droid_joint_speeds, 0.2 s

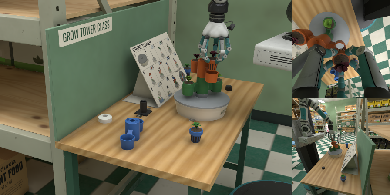R joints -38 3 138 0 39 -74, 330 212 268, 0 0 -100, -38 93 0, 45, tips 0 -30 146, 28 -9 146, 18 24 146, -18 25 146, -29 -9 146. Torso joints 713. Base. Camera -341 1500 655, 58 -73 -37, -78 -62 2

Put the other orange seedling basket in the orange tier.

[0.11, 0.01, 0.03, 0.01, -0.03, -0.10, 0.81, 0.000, 0.000, 0.000, 0.000, 0.000, 0.000, 0.000, 0.000, 0.000, 0.000, 0.000, 0.000, 0.000, 0.000, 0.000, 0.000, 0.000, 0.000, 0.00]
